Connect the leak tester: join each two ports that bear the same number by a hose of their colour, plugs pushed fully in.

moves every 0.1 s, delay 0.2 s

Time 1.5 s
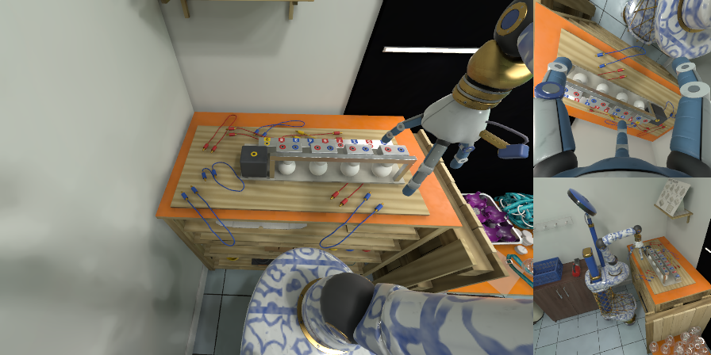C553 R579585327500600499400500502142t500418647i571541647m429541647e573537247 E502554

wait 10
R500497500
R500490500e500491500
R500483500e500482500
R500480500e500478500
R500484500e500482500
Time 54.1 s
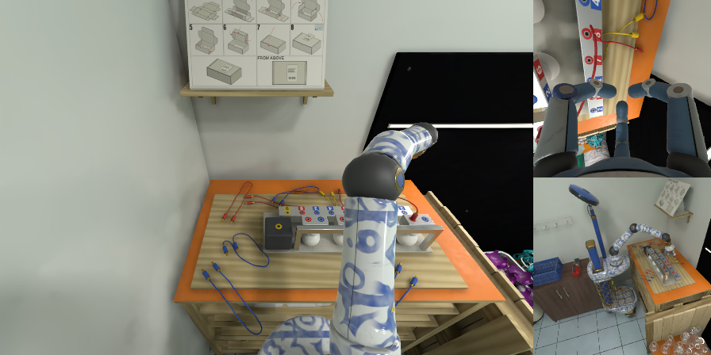C540 R594631410492592538547470583020t500482633i516509632m484509633e545564328 E500540

R479549526501514505500e489527519
R481551523501512505500e491530519
R483552522500511505500
R485550519500510504500
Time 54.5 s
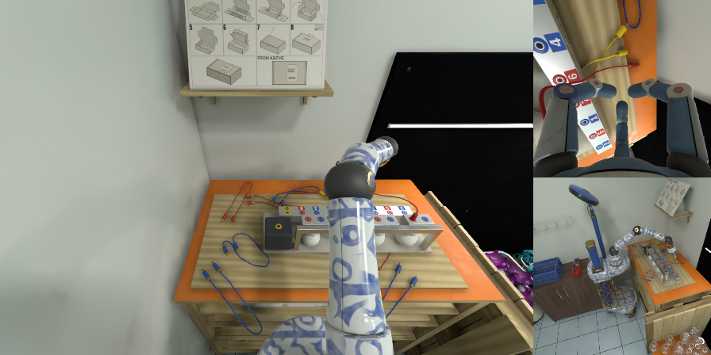C540 R583651423492592539568476569020t500482633i516509632m484509633e540576337 E500540

R490543513501507503500
R495534507501504502500
R499522502
R500512500
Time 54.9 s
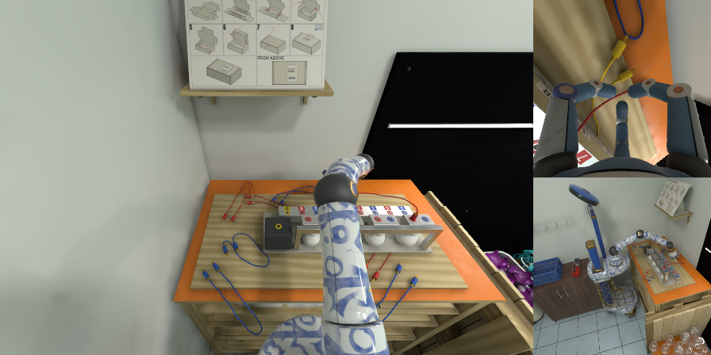C540 R577671430492591540577480560020t500482633i516509632m484509633e540587342 E500540

R500506499
hold
hold
hold
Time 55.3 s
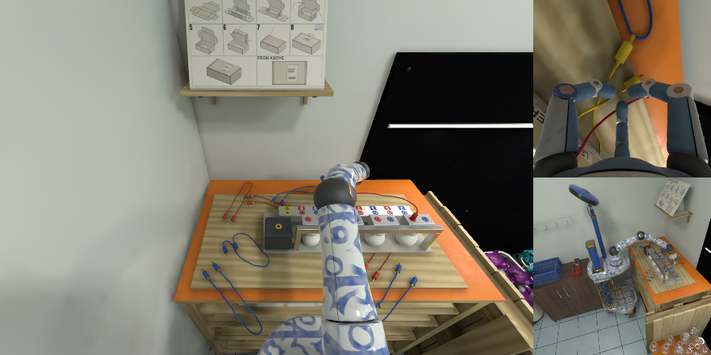C540 R577677430492591540578480560020t500482633i516509632m484509633e540589342 E500540

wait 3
R500500499
R500502497501501499500
R500504496
R499505498
R500505500
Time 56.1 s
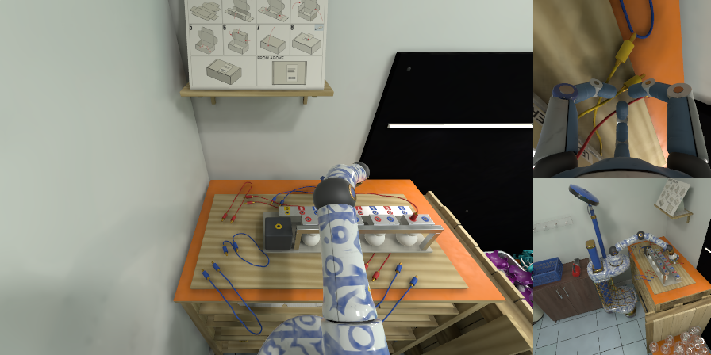C540 R577677430493591541578479559020t500482633i516509632m484509633e539588342 E500540

R500504501
R500503500501500500500
R500504500
R500504500500500500500
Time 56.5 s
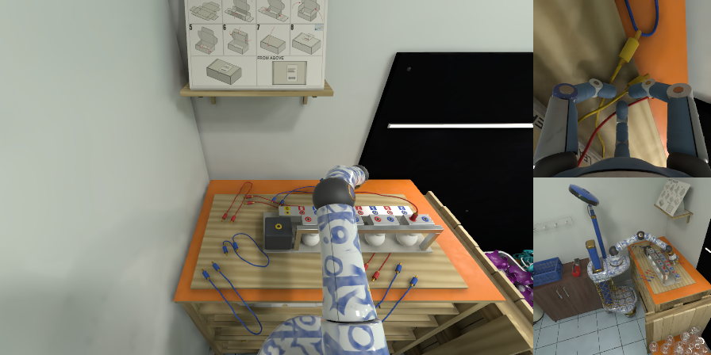C540 R577679430493591541578479559020t500482633i516509632m484509633e540589342 E500540

R500500500
hold
Rt500499501
hold
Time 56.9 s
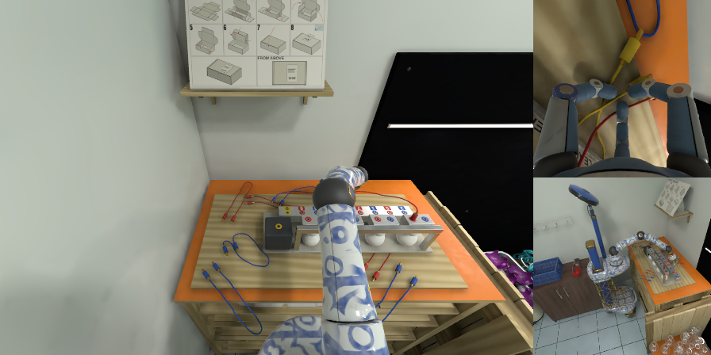C540 R577680430493591542578479559020t500483632i516509632m484509633e540589342 E500540

hold
Rt500499501
Rt500501501i499500500m502499500
Rt500500501m501499499
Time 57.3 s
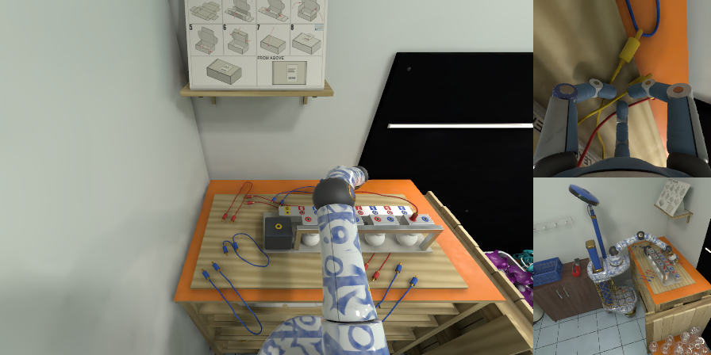C540 R577680430493591542578479559020t500483632i516509632m484509633e540589342 E500540

R501500500t500502499i496498498m504498498
Rt500503500i497498500m503498500
Rt500501499i499499499m502499499
Rt500500501i500500501m500500501
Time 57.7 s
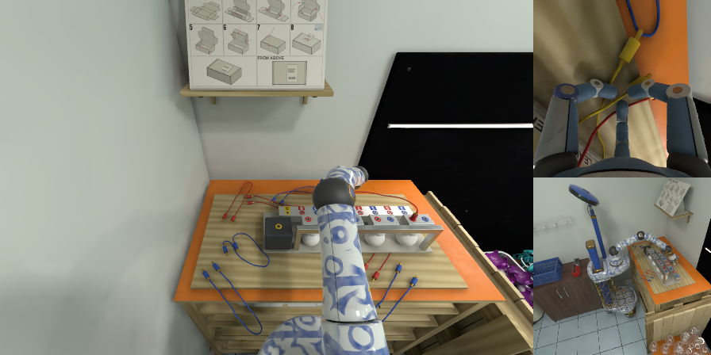C540 R577680429493591542578479559015t500484632i514508632m487508632e540589342 E500540

Rt500501500i499500500m501499500
Rt500503498i496498498m504498498
Rt500501500i500500501m500500501
Rt500502499i498499499m502499499
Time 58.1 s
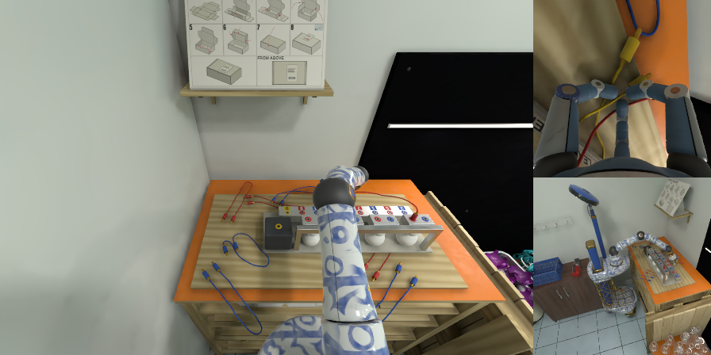C540 R577680430493591542578479559012t500485632i512507632m488507632e540589342 E500540

Rt500500501i501500501m499501501
Ri500500501
R500501500
Rm499500501
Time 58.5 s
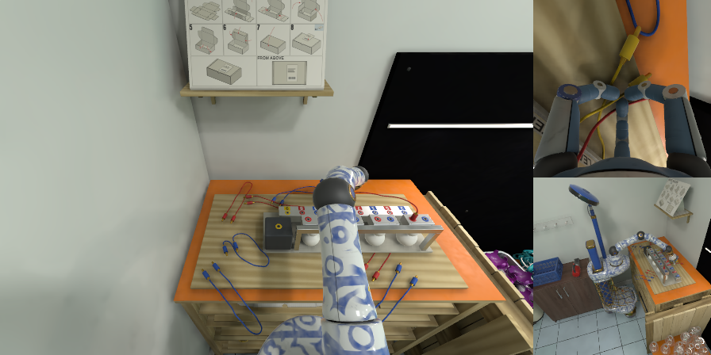C540 R577680430493591542578479559009t500487632i511506631m490506632e540589342 E500540

R500501500t500501501i499500501m501499501
R500501500t500504500i496498500m504498500
Rt500505500m504498500
Rt500505500i496497500m504497500
